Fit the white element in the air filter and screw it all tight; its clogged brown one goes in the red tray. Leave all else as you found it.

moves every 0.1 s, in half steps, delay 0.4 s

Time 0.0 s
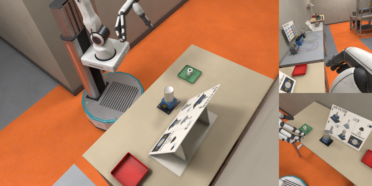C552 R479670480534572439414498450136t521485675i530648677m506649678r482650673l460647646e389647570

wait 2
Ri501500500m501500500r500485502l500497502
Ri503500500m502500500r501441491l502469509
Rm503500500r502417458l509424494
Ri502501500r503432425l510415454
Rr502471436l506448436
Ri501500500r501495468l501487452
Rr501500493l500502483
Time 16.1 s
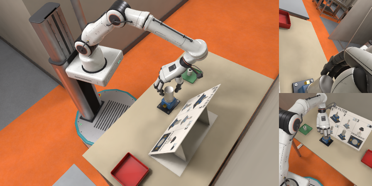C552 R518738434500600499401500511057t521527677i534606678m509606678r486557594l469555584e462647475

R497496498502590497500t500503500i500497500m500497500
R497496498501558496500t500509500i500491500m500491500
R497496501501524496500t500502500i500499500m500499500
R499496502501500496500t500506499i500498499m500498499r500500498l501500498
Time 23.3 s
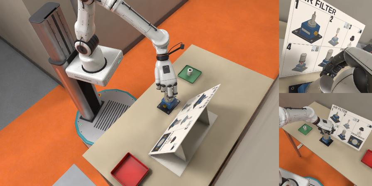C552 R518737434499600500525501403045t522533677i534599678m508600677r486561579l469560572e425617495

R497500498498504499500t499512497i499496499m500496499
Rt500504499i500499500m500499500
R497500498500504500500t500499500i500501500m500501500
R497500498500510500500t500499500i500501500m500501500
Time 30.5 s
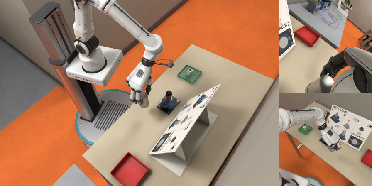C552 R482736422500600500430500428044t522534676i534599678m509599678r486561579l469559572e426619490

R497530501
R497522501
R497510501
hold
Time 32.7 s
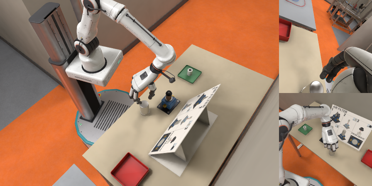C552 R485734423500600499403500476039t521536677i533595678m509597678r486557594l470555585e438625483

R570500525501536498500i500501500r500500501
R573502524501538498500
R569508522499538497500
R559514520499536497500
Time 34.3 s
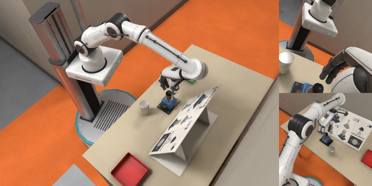C552 R518734433499600500445499584034t521539677i534594678m509594678r486557594l470555584e458649465

hold
hold
R497498501500504500500t500503500i500498500m500497500
R497498501500506500500t500509500i500492500m500492500
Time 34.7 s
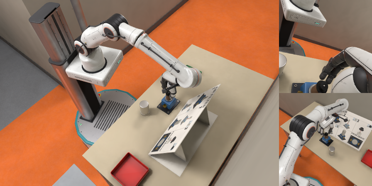C552 R518740433499600500466500594034t521539677i534594678m509594678r486557594l470555584e455647463

Rt500512500i500488500m500488500
Rt500506498i499498499m500497498r500500499
Rt502521493i498493497m499492495r500501496l500501497
Rt501515495i498496497m500495496r500500496
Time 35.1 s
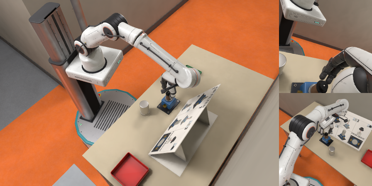C552 R518740433500600500467500594033t521539677i534594678m509593678r486557594l470555584e455647463

R497502501500496500500t501511498i499494499m500494499r500500496l500500497
R497504501500486500500t500502500i500496499m500498500r500501497l500500498
R497504501500454500500t500502500m500497500r499501499
R497506501500420500500t500504499
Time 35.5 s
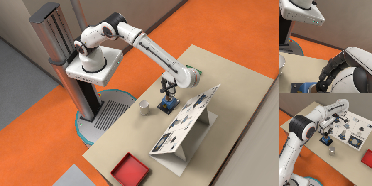C552 R518740433500600500468500595023t522545676i534590678m508589677r486557591l470556582e455647463

R499506502499400502500t501505499
R499506502498394503500t501507499i499497500m500496499
R499506502498390503500
R498506499498390503500t501509497i499496499m500495498r500500499
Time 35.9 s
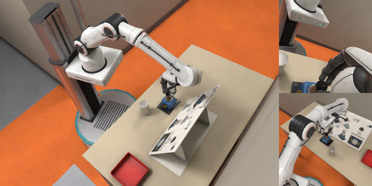C552 R518739433501600500454500589020t521546676i534588677m508588677r486558588l470556580e457648464

R498506499498390503500t501511497i499495499m500494498
R498506499499388502500
R497504498499390502500t501513497i499494499m500493498r500501499l501501499
R497504498497388501500
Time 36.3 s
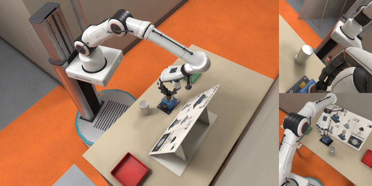C552 R518739433502600501405501531020t522546676i533588678m508588678r486558589l469556580e462648473

R498504499498390499500t502515496i499494498m500492498r500501498
R497506501500392500500t503517495i499494498m500492497l500500499
R496506499500394500500
R496506499498398499500t503519494i499494498m500491497r500500499
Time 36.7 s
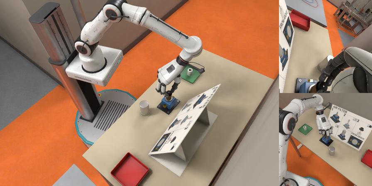C552 R518739434500600501413501451019t520546676i533586678m508587677r486558588l469556580e455635485

R496506499499400497500
R496506499501402498500t503521494i499493498r500500499l501500499
R496506499501414498500t503522493m500490496
R496506499499446497500t502523493i499493498r500501498l501501499
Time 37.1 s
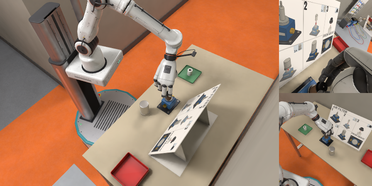C552 R518739434499600501475501403018t520545676i533585677m508586677r486559586l469557578e437623493

Rt502524493l500501499
Rt502525492i499492498m500489495
hold
R498506499t501518494i499494498m500491496
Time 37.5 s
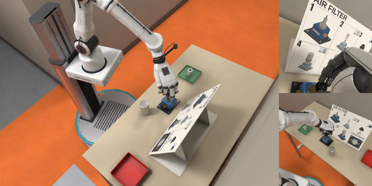C552 R518739433500600500549500413017t522546676i533583677m508586678r486559585l470557577e420616495

R498500499t500505499i499499499m500497499
R497494501501502503500t500499500i500501500m500501500
R498492499501504503500t500499500i500502500m500502500
R498494499t500498500i500501500
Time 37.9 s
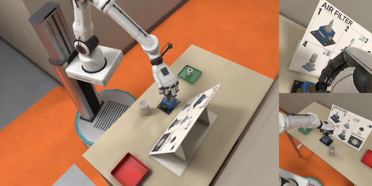C552 R518739434501600499552499415017t522546676i533583677m509586678r486559584l469558576e419616496

R498494499500502500500t500498500i500502500m500502500
R497498501500512500500t500497500i500502500m500503500
R500500500500546500500
R500500500498578499500i500502500r500499503l501499503
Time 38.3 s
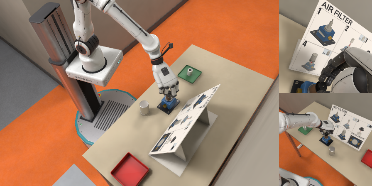C552 R518738434500600500551500414021t521544677i533586677m509588679r486559584l469558576e419616496

R502498501497594501500i500502501m500501500l501498504
R500500500499600502500i500502501l501498504
R502502501499602502500i500502501r500500503l501498504
R500502500499604504500i500501500l500500503
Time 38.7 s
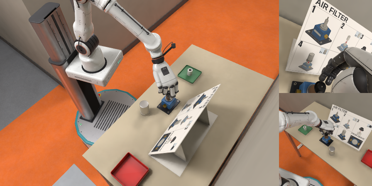C552 R518738433500600501536501407026t521541677i533588677m509591678r486559584l469558576e422617495

R499502502501604503500r500500503l500500503
R499502502501606503500r500500503
R500502500501610503500
R500504500502610501500r500499502
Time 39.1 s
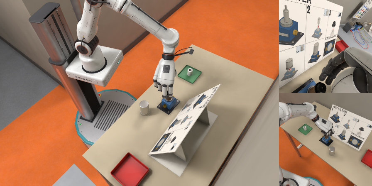C552 R518738433502600500465500406028t521541677i533590678m509592678r486558588l470555581e438623493

R498504499503610499500
R498502499503610499500r500499501
R497502498503608499500
R497500498503606499500
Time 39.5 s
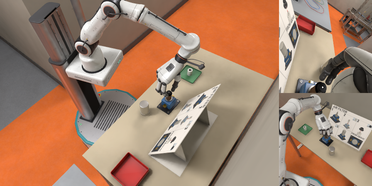C552 R518738433500600499404500471029t521541677i533591678m509592678r486558592l470555584e459641481

R497498498501604498500
R496498499501600498500
R496498499502590497500t500504500i500497500m500496500
R497498501502554497500t500509500i500491500m500494500
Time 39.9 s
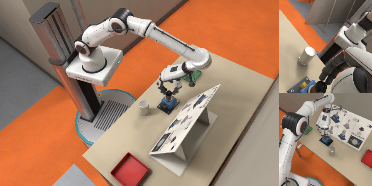C552 R518738433499600499409500541029t521541677i533591678m509592678r486557593l470555584e462649472

R498500499501520496500t500507500i500495500
R497500501501500496500t500505500i500494500m500500499
R497500501501484496500t500503499i500498499m500497499
R497500501501450498500t500506498i499496499m500495498r500500498l500500498
